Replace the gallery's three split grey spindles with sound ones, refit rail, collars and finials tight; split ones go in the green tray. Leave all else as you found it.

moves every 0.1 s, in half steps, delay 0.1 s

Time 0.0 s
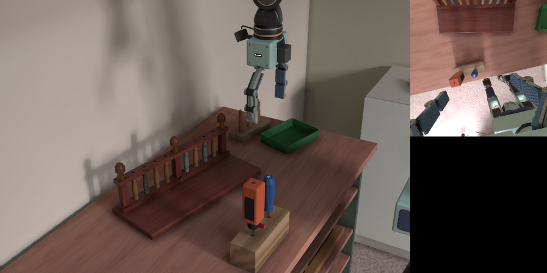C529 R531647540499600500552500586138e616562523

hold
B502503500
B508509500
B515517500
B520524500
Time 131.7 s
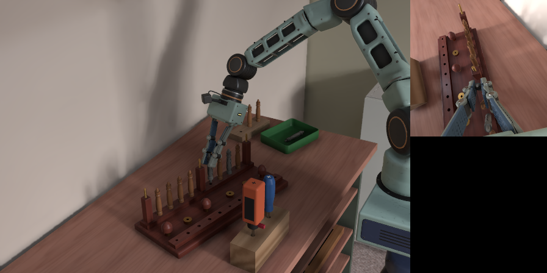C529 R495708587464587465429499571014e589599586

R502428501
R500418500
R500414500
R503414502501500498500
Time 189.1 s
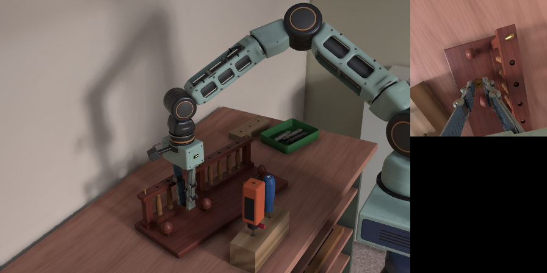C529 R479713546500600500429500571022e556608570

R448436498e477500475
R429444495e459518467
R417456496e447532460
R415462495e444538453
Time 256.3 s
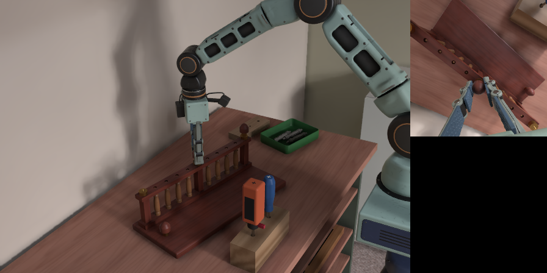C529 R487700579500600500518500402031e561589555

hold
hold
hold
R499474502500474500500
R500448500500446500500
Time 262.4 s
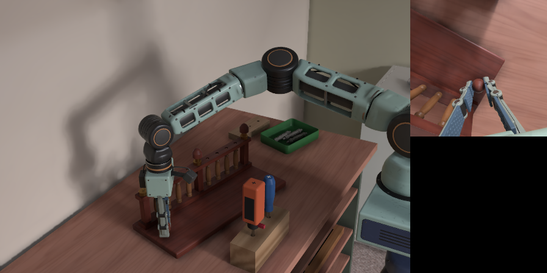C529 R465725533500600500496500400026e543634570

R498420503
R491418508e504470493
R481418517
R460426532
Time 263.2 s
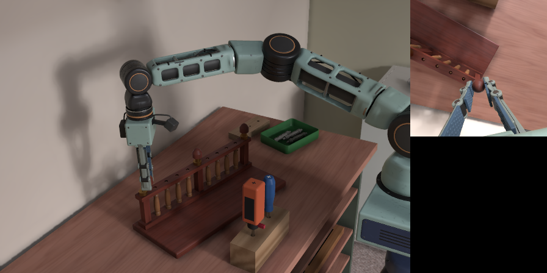C529 R454694542500600499496499400026e540624562

hold
hold
hold
R500512500
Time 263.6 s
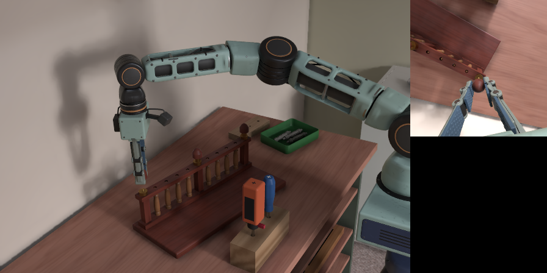C529 R452692544500600500496500400026e539624559

R500524500
R500524500
R500518500
R500514500
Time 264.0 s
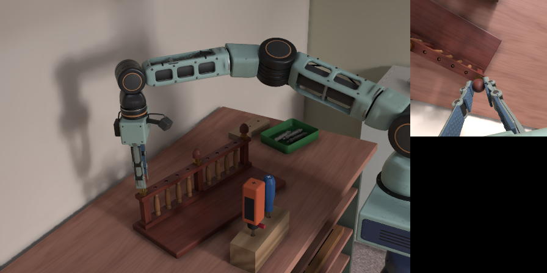C529 R452696544500600500496500400026e539626560

R500512500
R500510500
R500508500
hold
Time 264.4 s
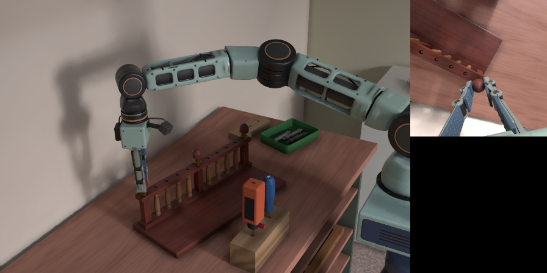C529 R452698544500600500496500400026e538627560

hold
R500506500500546500500e499504502
R500506500500594500500
R500506500500610500500
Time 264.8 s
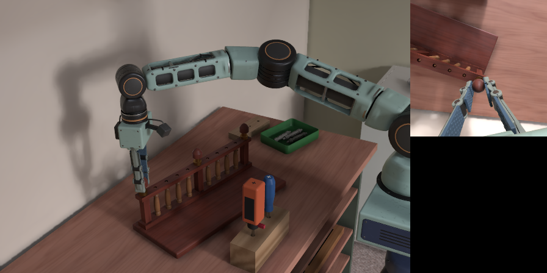C529 R452698544500600500473500404026e538627560

R500506500500610500500e499494497
R500506500500612500500
R500506500500612500500
R498506499500610500500e501492494
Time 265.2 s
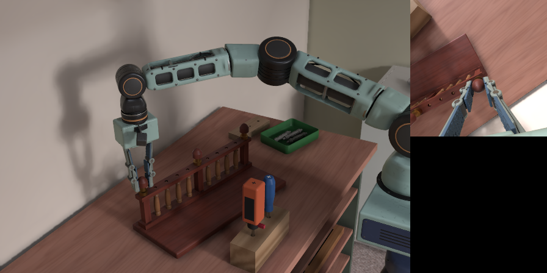C529 R452698544500600500410500456026e538625559

R498506499500610500500
R498506499500612500500
R498506499500610500500e500492496
R498506499502612501500
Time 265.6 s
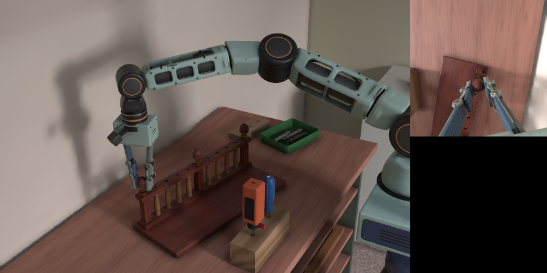C529 R452698544500600500407500537026e538622557

R498506499502612501500
R498506499502612501500e500492493
R497506501502612501500
R497506501502610501500
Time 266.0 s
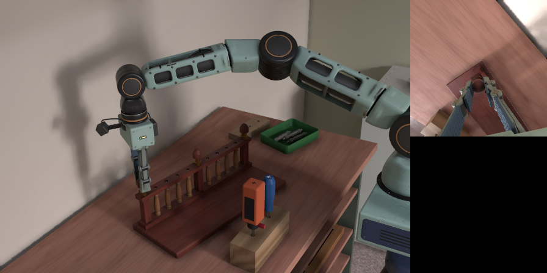C529 R452698544500600500465500594026e538620556

R497506501502612501500
R497506501502612501500e499490490
R497506501502612501500
R497506501503612499500
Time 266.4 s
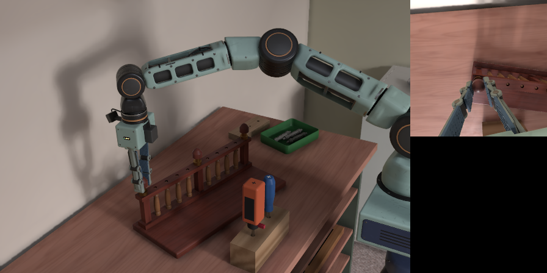C529 R452698544500600500546500589026e538618553

R497506501501612498500
R499506502500612500500e498492492
R499506502503610499500
R499506502503610499500
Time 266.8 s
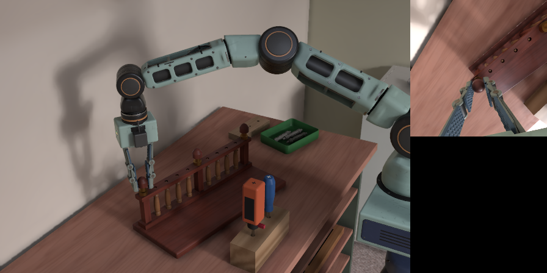C529 R452698544500600499597500525026e538615551

R499506502501612498500
R499506502501612498500e499496490
R499506502501612498500
R499506502501610498500
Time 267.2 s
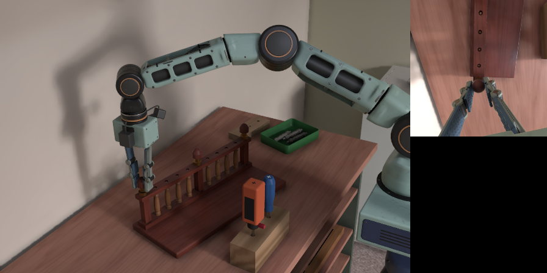C529 R452698544500600499583500444026e538613548

R501506503501602498500
R501506503501566498500
hold
R502504501500504500500
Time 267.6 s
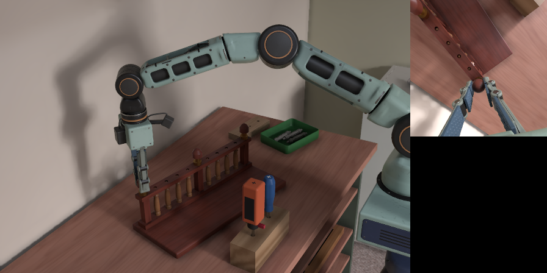C529 R451698544500600500538500407026e538611545

hold
hold
R500506500501500498511
hold
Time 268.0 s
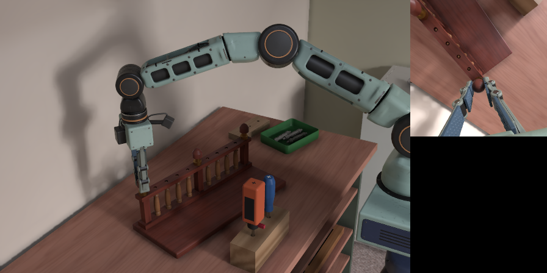C529 R451698544500600500537500407026e538610545

hold
R500498500
R500498500500494500500
R500498500500454500500
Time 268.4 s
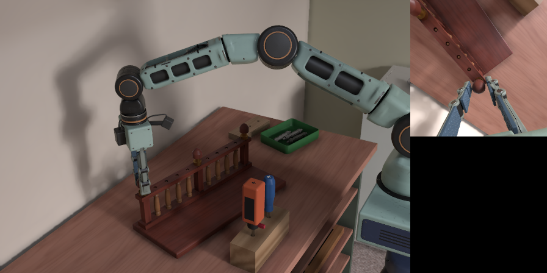C529 R452699544500600500538500407037e537611544

R500500500500412500500e503508518
R500500500500394500500
R499500502498390499500
R500500500498388499500
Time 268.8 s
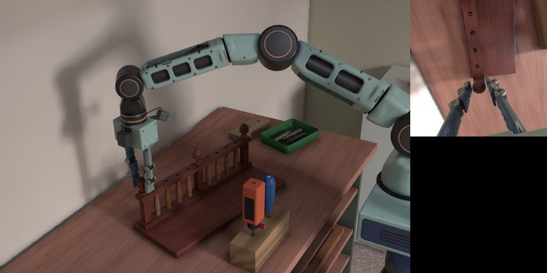C529 R452699544500600500586500449037e538612547

R500500500500390500500e503512518
R500500500500392500500
R500500500498390499500
R500500500498390499500
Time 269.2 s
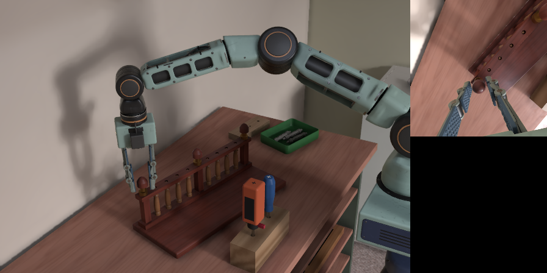C529 R452699544501600500596499530037e538615550

R500500500500390500500
R498500499500390500500e501514514
R498500499500390500500
R501500503500392500500
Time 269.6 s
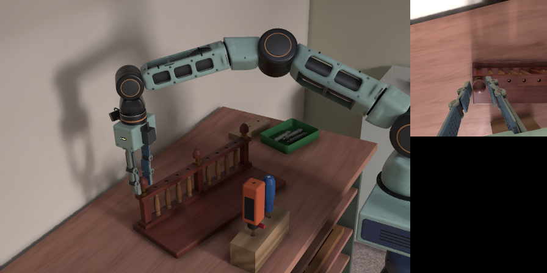C529 R451699544500600500541499591037e538617553

R501500498498390499500
R501500498498388499500e500516512
R499500502500390500500
R501500503500390500500
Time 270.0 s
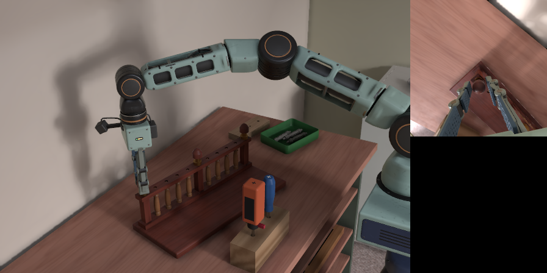C529 R451699544500600500460500592037e538620555

R499500497500392500500e499514509
R499500497500392500500
R500500500500388500500
R502500501500388500500
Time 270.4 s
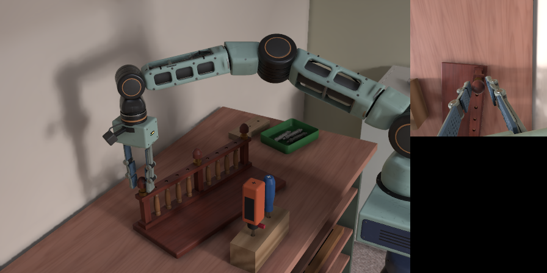C529 R451698544500600500405500532037e538622557

R500500500500390500500e499514509
R500500500500390500500
R500500500500392500500
R500500500500392500500e499512506
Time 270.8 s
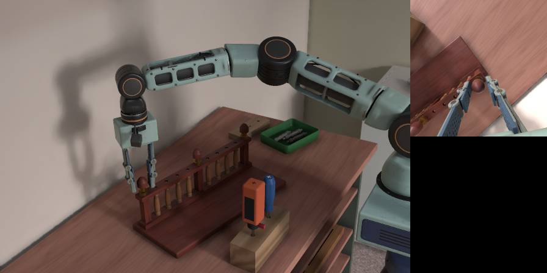C529 R452699544500600500413500450037e538625559

R500500500500390500500
R500500500500390500500
R500500500500400500500e498512503
R500500500500438500500
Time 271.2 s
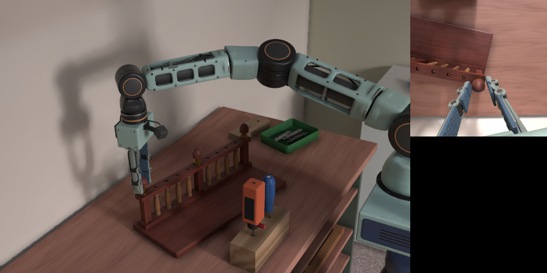C529 R452698544500600500478500403037e538626560

R499500502500478500500
R500498500500496500500
R501500498500500500486
hold
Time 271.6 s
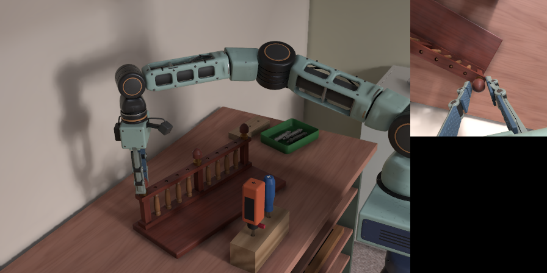C529 R452698544500600500496500400037e538628560

hold
hold
hold
R500500500500500500495
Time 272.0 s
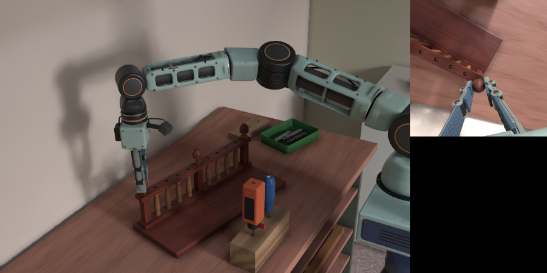C529 R452699544500600500496500400027e538628560

R500500500500508500500
R500500500500546500500
R500500500500588500500
R500500500500606500500e499496497
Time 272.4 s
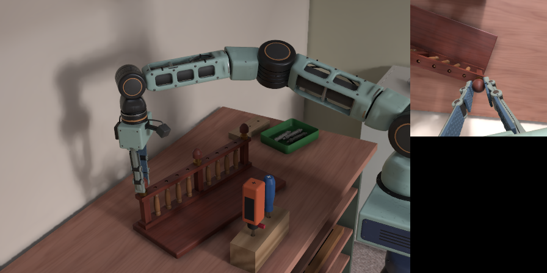C529 R452699544500600500472500404027e538627560

R498500499500610500500
R498500499500610500500
R498500499500610500500
R498500499502610501500e500490496
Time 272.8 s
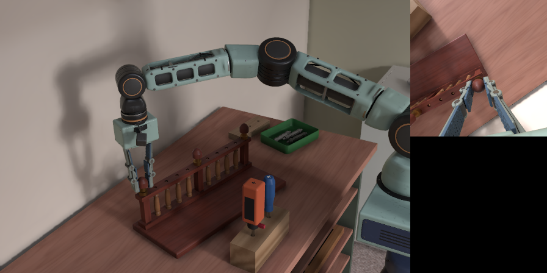C529 R452699544500600500410500456027e538625559

R498500499502610501500
R498500499500610500500
R498502499500610500500
R498502499500610500500e500492493
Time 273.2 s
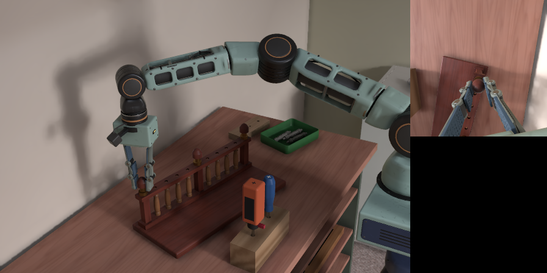C529 R452699544500600500407500537027e538622557

R498502499500612500500
R498502499502610501500
R498502499502608501500e501490491
R497502501502610501500
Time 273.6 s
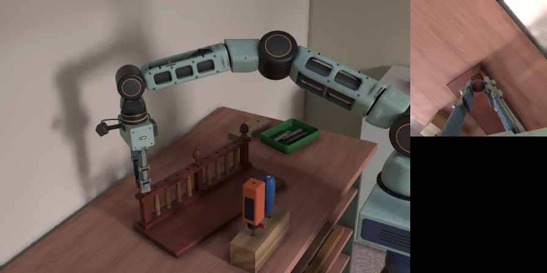C529 R452699544500600500465500594027e538620555

R497502501502612501500
R497502501502610501500
R497502501502610501500e500492493
R497502501502608501500
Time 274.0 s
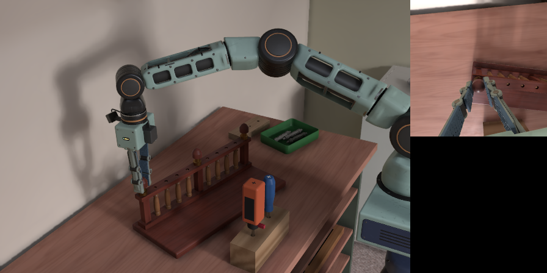C529 R452699544500600500547500588027e538617553

R499502502500610500500
R499502502500610500500
R499502502502610501500e497490489
R500502500503610499500
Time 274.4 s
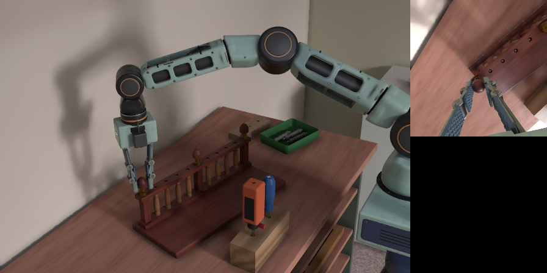C529 R452699544500600499597500525027e538615551

R499504502501612498500
R499504502500610500500
R500504500500608500500e500492488
R500504500501610498500
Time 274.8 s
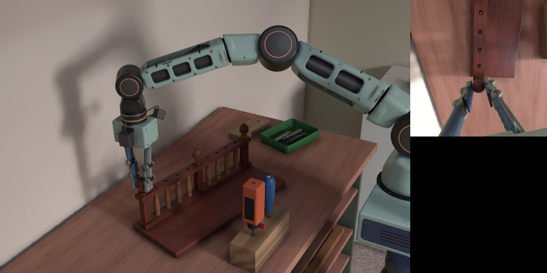C529 R451699544500600499583500444027e538613547

R500504500501602498500
R502504501501564498500
R502504501500522500500
hold
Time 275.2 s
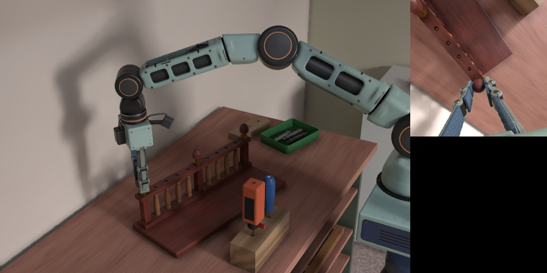C529 R451699544500600499537499407027e538611545

hold
R500504500501498498510
hold
hold
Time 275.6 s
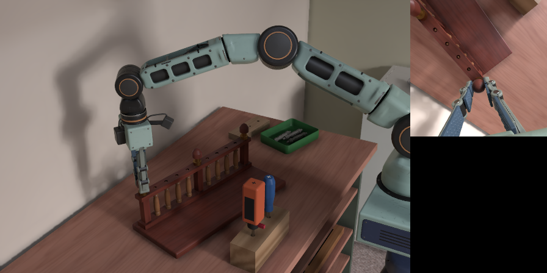C529 R451699544500600500537500407031e538611544

hold
R501498498500492500500
R500500500500454500500e502504513
R500500500500412500500
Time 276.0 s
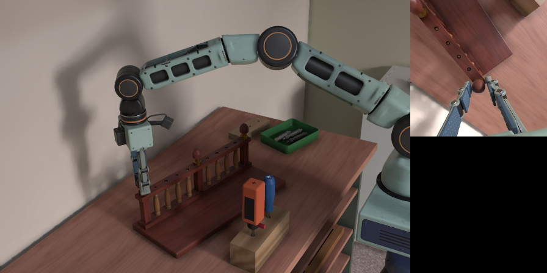C529 R451699544500600500543500410037e537611544

R499500502500392500500
R500500500500390500500
R500500500498390499500e503514518
R500500500498390499500
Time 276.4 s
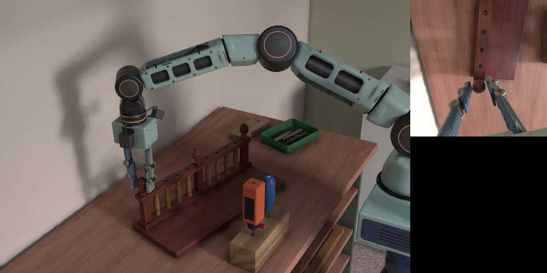C529 R451699544500600500595500468037e538613547

R499500502500390500500
R500500500500388500500
R500500500500390500500e500516516
R499500502498390499500
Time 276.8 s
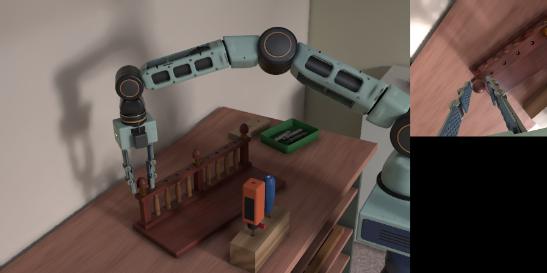C529 R451699544500600501587499549037e538615550

R500500500498390499500
R500498500500392500500
R501500498500390500500e500512512
R500502500500390500500
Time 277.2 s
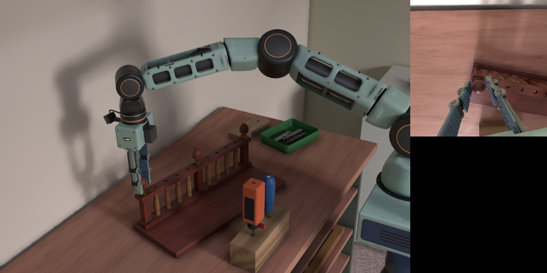C529 R451699544500600500522500598037e538618553

R500502500500388500500
R500498500500392500500
R500498500500390500500e497516512
R500500500500390500500
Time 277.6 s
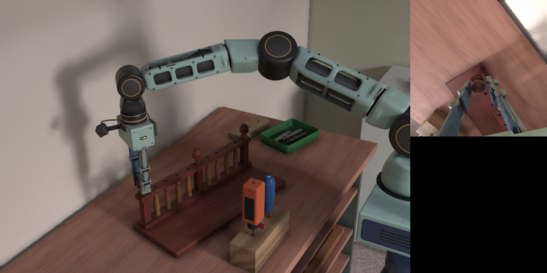C529 R451699544500600500442499582037e538620555

R500502500500390500500
R501500498501388498500
R500500500501390498500e499516506
R498500499500390500500
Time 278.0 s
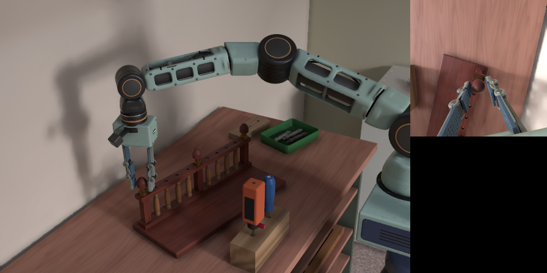C529 R451699544500600501401500511037e538623557

R499500502500390500500
R501500498500390500500
R501500498498390499500e499514506
R500500500500388500500
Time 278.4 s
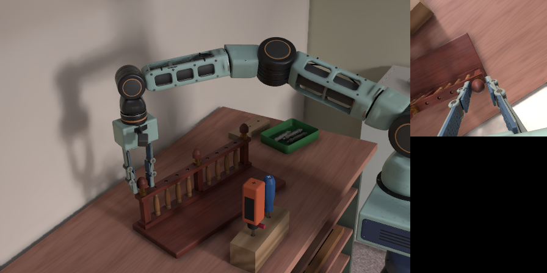C529 R451699544500600500425500434037e538625559

R499500502500388500500
R500500500500398500500e498512503
R500500500500438500500
R500500500500476500500
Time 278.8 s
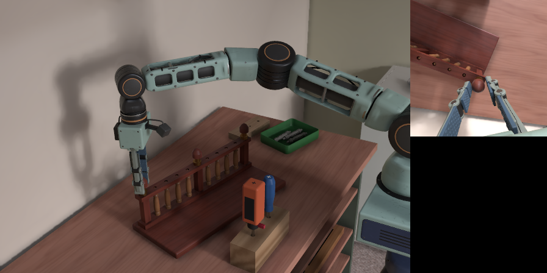C529 R451699544500600500492500400037e538628560

hold
R500500500500502500488
R499500502500502500500
hold
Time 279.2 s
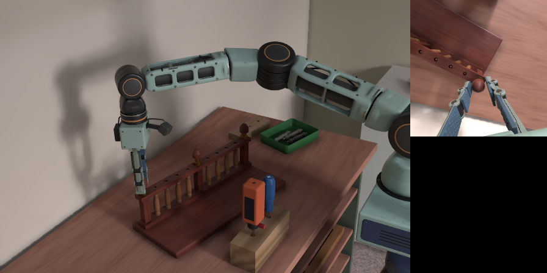C529 R451699544500600500496500400032e538628560

hold
R500500500500508500500
R500500500500544500497
R500502500500584500500
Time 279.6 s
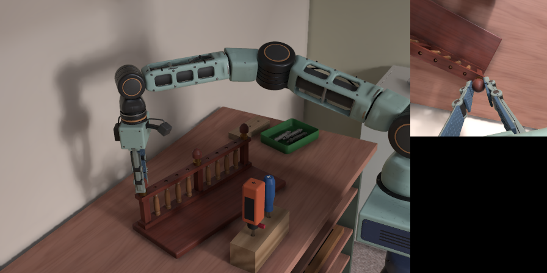C529 R451699544500600500489500401027e538628560

R500504500500602500500e501494498
R501506498500606500500
R501506498500608500500
R499508497500604500500e499496497
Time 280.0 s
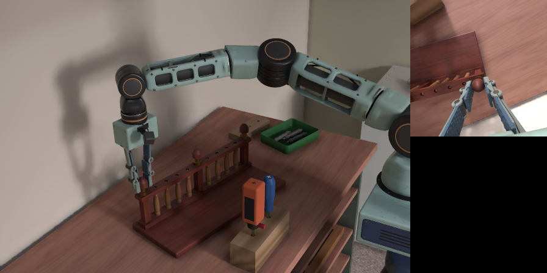C529 R451699544500600500423500436027e538626559

R499508497500604500500e498498496
R499508497500606500500e499494495
R499508497500604500500e497494494
R497508498500606500500e498494492
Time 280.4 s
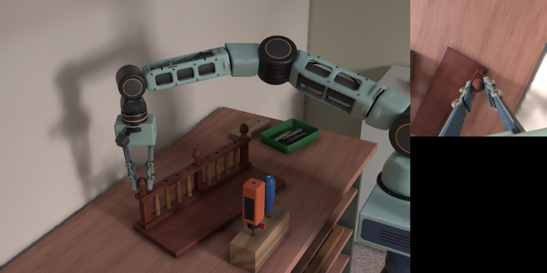C529 R452699544500600501401500511027e538624558

R497508498500606500500
R497508498500604500500
R497508498500606500500
R497508498500604500500e500494493
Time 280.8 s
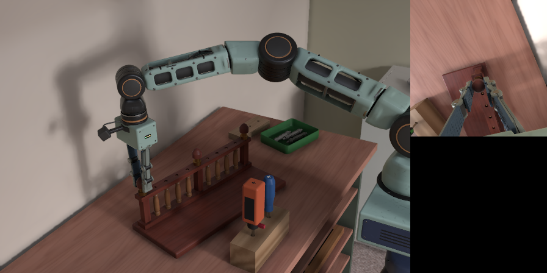C529 R452699544500600501439500579027e538621556

R497508498500604500500e500496496
R496508500500606500500e501494491
R496508500502608501500e499492490
R497508501502606501500
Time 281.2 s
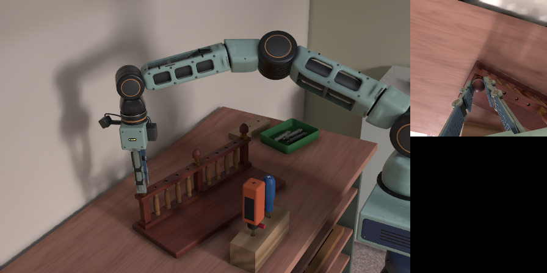C529 R452699544501600500514500599027e538619554

R497508501500606500500
R497508501500606500500
R497510501502606501500e500494493
R497510501502606501500
